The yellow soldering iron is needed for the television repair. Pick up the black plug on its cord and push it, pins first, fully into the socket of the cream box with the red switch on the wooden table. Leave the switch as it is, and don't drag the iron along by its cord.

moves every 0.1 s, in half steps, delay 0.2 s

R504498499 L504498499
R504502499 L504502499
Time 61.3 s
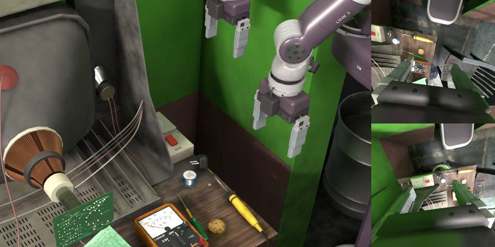C539 R529699560501600500559499420094e571585562 L553708487501600500560500420094e603603487

R502514500e500516500 L502514500e500516500
R502528500e500532500 L502530500e500534500
R504542499e500544500 L504544499e500544500
R504552499e492548499 L502552500e496548501
R502552500e492548499 L504552499e496550501
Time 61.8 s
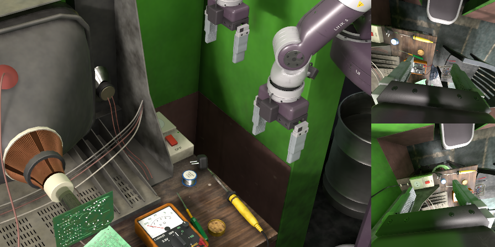C539 R529705560501600500559499420094e570591562 L553714487501600500560500420094e603608487

R502544500e498544500 L502544500e500544500
R504540499e502542500 L502540500e500542500
R504538499e502542500 L504538499e500542500
R504540499e500542500 L504540499e500542500
R502538500e500542500 L502538500e500542500
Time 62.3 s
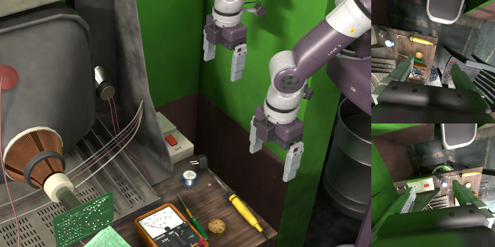C539 R529719560501600500559499420094e570603562 L553728487501600500560500420094e602621487

R502538500e502542500 L502538500e500542500
R502530500e508538501 L502530500e504538499
R504516499e508526501 L504518499e506524499
hold
hold
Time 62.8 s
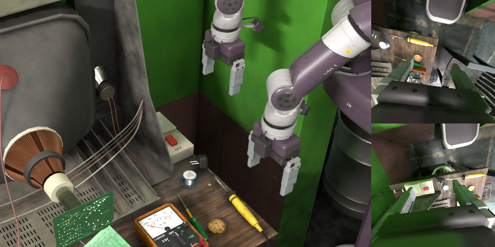C539 R529726560501600500559499420094e571613562 L553736487501600500560500420094e603630487

hold
hold
L500500502500502502460
L492504511500514510460
L481510521499530518460
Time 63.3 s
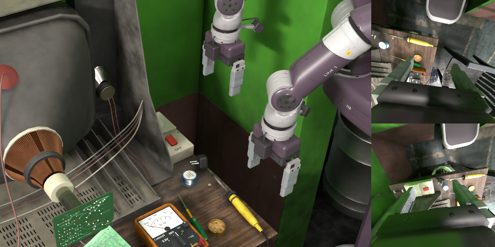C539 R529726560501600500559499420094e571613562 L553736488500600500559500420094e603630487

L471516535498546527476
L464518542495556533500
L461518546492560538500
L459518547490558538500
L459518549488558540500
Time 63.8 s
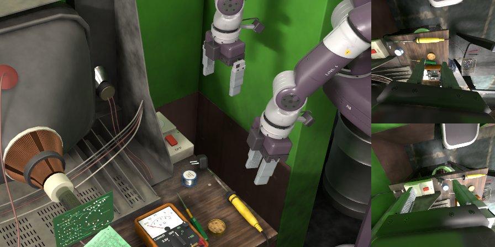C539 R529726560501600500559499420094e571613562 L545740496477597501521506403040e603632492

L459516547490556540500
L465512538495544531500
L476510530501534522500
Re500500500 L484508529507528517500e469504499
L488508528508526515500
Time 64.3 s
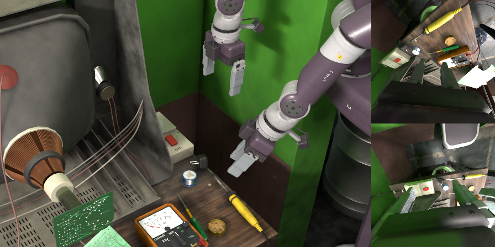C539 R529726560501600500559499420094e571613562 L534745507452587510478499403040e599636496

L482508531508530515500
L474516544519542515500
L470520555527556516500
L475524559528564510500
L480526556523568503500
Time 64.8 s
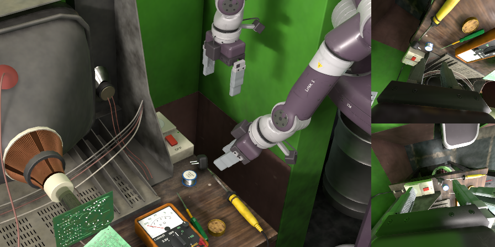C539 R529726560501600500559499420094e571613562 L528749518449577538446506416040e591643493

L487528550514570498500
L494532543500568500500
L495538533483560505500
L494538527469550509500
L493534521470538513500
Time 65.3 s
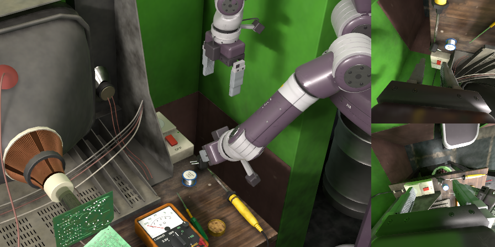C539 R529726560501600500559499420094e571613562 L524757530482575564408510462040e583664491

L496526515476526512500
L499514506487512506500
L500502502496504503500
L502498500
hold
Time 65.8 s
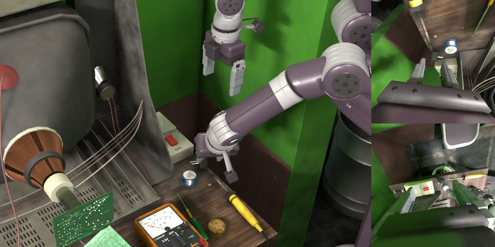C539 R529726560501600500559499420094e571613562 L523763534489584553402499482040e582670497

R502498500 L502502502
L501514506
L498526510500500502500
L496532515
L498530516
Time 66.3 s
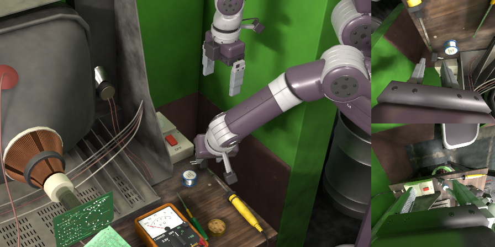C539 R529726560501600500559499420094e571613562 L522766535489584553402499482040e582673497

L500528516500500502500
L500522514
L500516512
L499512508
L501506504
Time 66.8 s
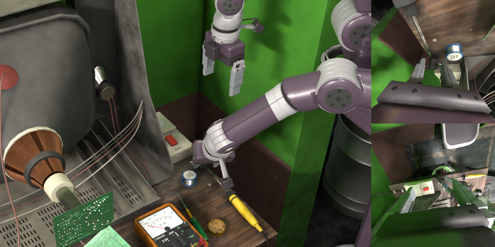C539 R529726560501600500559499420094e571613562 L521774539488584553402498482040e582682500

hold
hold
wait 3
L504496499
hold
L504496499
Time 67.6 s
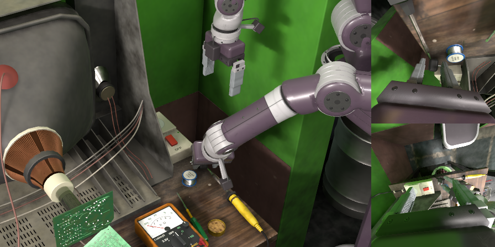C539 R529726560501600500559499420094e571613562 L521775540488584553402498482040e582683500

hold
hold
L502500502
L500502502
hold
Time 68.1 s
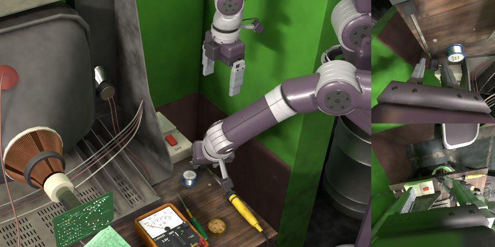C539 R529726560501600500559499420094e571613562 L521774540488584553402498482040e582682500

hold
hold
R504498499500500500460 L502498500500500500460
R504498499500500500460
R502498500500500500474
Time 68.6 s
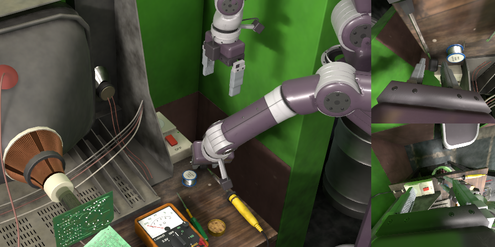C539 R529726560501600500559499420076e571613562 L521775540488584553402498482040e582683500

R502498500
hold
hold
R501498496500492502500 L504492501
R500498490500476502500 L503484504
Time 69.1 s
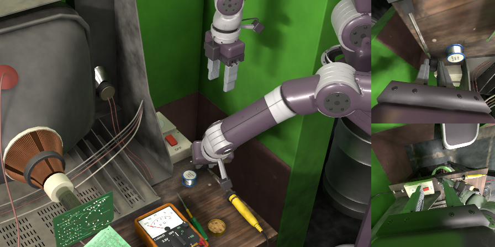C539 R529726560501600500560499420050e571613562 L521775540488584553402498482023e582684500

R500498484500462500500 L503474506507494495500
R499496480500454500500 L503468504517486481500
R496496476500448500500 L504466499529478465500
R495496470500444500500 L507466495541472453500
R493498467500440502500 L509464491549466448500
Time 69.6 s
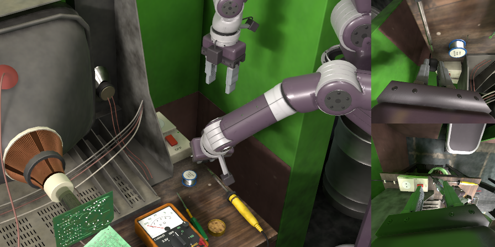C539 R528726556501600500583499444050e570613560 L521769541494579561405513473023e581684498

R492498463500438502500 L512464486550464444500
R494500458500436500500 L514464484552464442500
R493504455498436500500 L515466481552462442500
R491510455498436500500 L515466479552462442500
R492516459498438500500 L515464478552462443500
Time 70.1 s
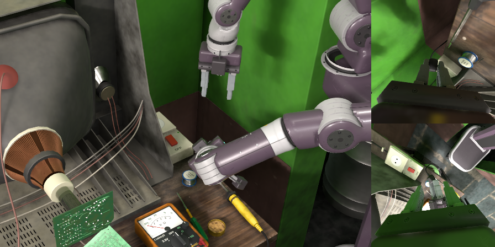C539 R526727546500600500600500499050e568614555 L523760537500546589437569464023e582699486

R495520464500440500500 L515466479552464443500
R497522470500442502500 L513468482548466446500
R499524478498446502500 L512472486543470451500
R500524486498450500500 L510474488534474460500
R500520490498460500500 L509484491522484474500
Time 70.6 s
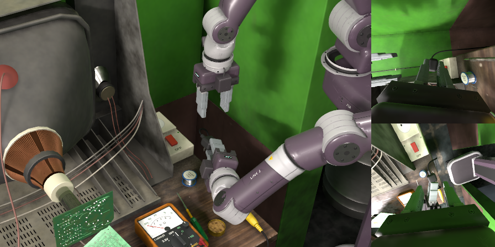C539 R524733537500600500584500555050e563619550 L526752532480506598492599492023e583697480

R501518492498470502500 L505492495510492488500
R501512494500482502500 L504496499504498497500
hold
hold
L502498500
